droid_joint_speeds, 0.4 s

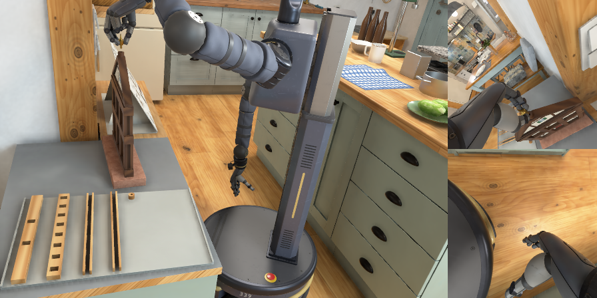R joints 21 25 -127 40 -124 11 -94, 121 -310 288, -65 17 -74, 69 -29 -67, 96, tips 15 -12 123, 21 106 124, 4 106 125, -13 107 122, -28 104 102. L joints 122 54 -90 111 79 -106 84, 501 276 1116, 0 0 -100, -82 -57 0, 8, tips 15 -36 124, 23 -56 125, 6 -60 125, -10 -43 56, -22 -42 51. Torso joints 602. Base. Camera -10 1325 1413, 14 -87 -48, -97 -22 12

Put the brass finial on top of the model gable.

[0.00, 0.00, 0.00, 0.00, 0.00, 0.00, 0.00, 0.00, 0.000, 0.000, 0.000, 0.000, 0.000, 0.000, 0.000, 0.000, 0.000, 0.000, 0.000, 0.000, 0.000, 0.000, 0.000, -0.02, 0.02, 0.00, 0.00, 0.00, 0.01, 0.00, 1.00, 0.000, 0.000, 0.000, 0.000, 0.000, 0.000, 0.000, 0.000, 0.000, 0.000, 0.000, 0.000, 0.000, 0.000, 0.000, 0.000, 0.000, 0.000, 0.000]
